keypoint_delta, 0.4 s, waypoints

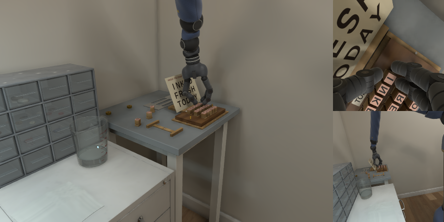R 146 355 1048, 20 98 9, 97 -18 -16, 16, tips 0 -20 177, 15 13 176, -15 22 179. Base. Camera 409, 0 36 93, 100 1 0

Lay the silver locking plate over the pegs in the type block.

R502480499493502501502500500t500499500i500505501m500498500
